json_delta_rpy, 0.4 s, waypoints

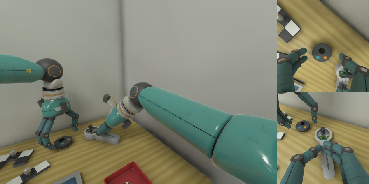R 574 175 824, 27 66 -70, 93 -37 1, 3, tips 0 -11 145, 12 9 146, -12 9 147. L 542 311 815, 0 0 -100, 95 -30 0, 83, tips 0 51 145, 12 -50 147, -12 -50 147. Base. Camera 200 7 1091, 95 8 -29, 8 -100 0

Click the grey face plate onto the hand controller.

{"right": {"position": {"x": -1.2, "y": -2.1, "z": -12.5}, "rotation": {"roll": -0.5, "pitch": 1.0, "yaw": -0.1}, "grip": 0.07, "thumb": {"thumb_x": 0.0, "thumb_y": 0.1, "thumb_z": 0.0}, "index": {"index_x": 0.0, "index_y": -0.7, "index_z": 0.2}, "middle": {"middle_x": 0.0, "middle_y": 10.5, "middle_z": 4.6}}, "left": {"position": {"x": -0.4, "y": 0.6, "z": -7.1}, "rotation": {"roll": 0.0, "pitch": 0.1, "yaw": 0.0}, "grip": 0.50, "thumb": {"thumb_x": 0.0, "thumb_y": -12.5, "thumb_z": 0.0}, "index": {"index_x": 0.0, "index_y": 10.0, "index_z": 0.0}, "middle": {"middle_x": 0.0, "middle_y": 10.5, "middle_z": 0.0}}}
